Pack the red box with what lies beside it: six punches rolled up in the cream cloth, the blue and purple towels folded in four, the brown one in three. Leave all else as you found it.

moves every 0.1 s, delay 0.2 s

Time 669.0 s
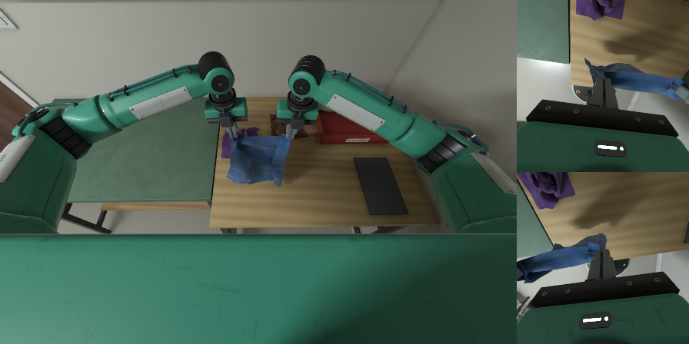C560 R525630358495600500600505499003e608596317 L481626358508600501600492502003e391585320 E500560

R501484498500499500500e502486505 L501488498500500502500
R501490499500499500500e501489504 L500492498
hold
L500499499
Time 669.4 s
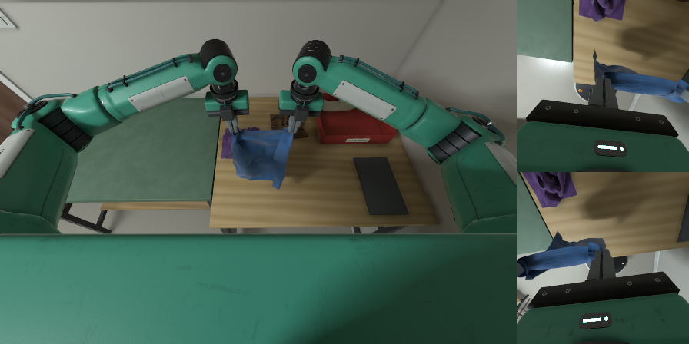C560 R526622358495600500600505500003e610588319 L481621358505600500600495501003e393582323 E500560

hold
hold
hold
hold
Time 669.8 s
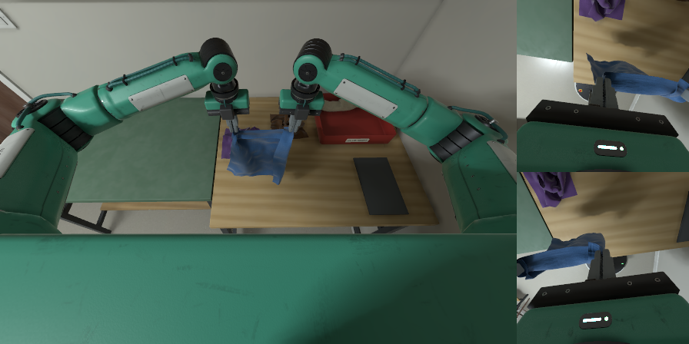C560 R526622358495600500600505501003e611587319 L481621358505600500600495501003e393581323 E500560

hold
hold
hold
hold
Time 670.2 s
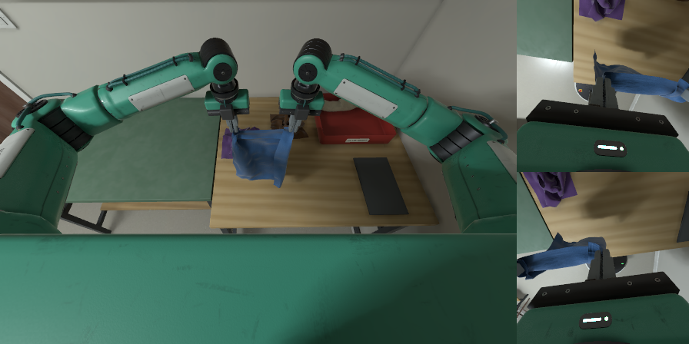C560 R526622358495600500600505501003e611587319 L481621358505600500600495501003e393581323 E500560

hold
hold
hold
hold
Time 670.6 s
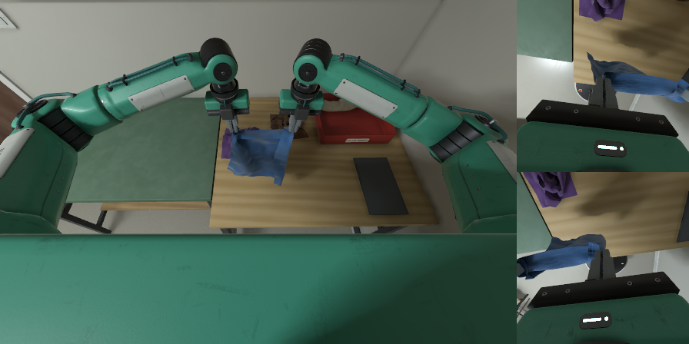C560 R526622358495600500600505501003e611587319 L481621358505600500600495501003e393581323 E500560

hold
hold
hold
hold
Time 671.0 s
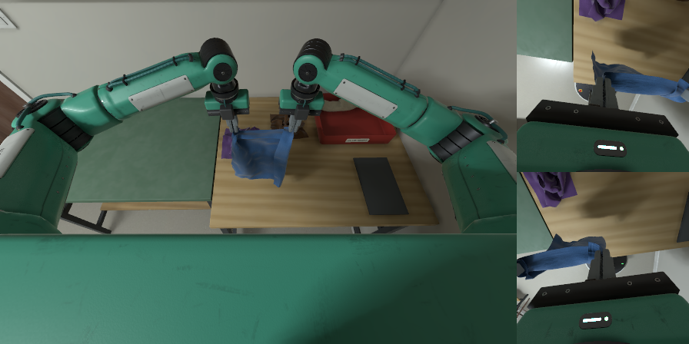C560 R526622358495600500600505501003e611587319 L481621358505600500600495501003e393581323 E500560

hold
hold
R500499498501492500500 L500499499501508500500
R500499498501483500500 L500499499501517500500
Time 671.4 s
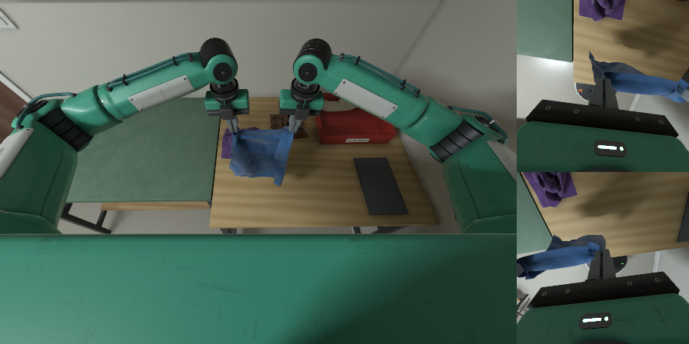C560 R526622358495600500600505501003e611587319 L481621358505600500600495501003e393581323 E500560

R500499499501478500500 L500499499501522500500e500494502
R499499499501475500500 L500499499501525500500
R499499499501472499500 L499499499502528500500
R500499499502469499500 L499499498502530500500
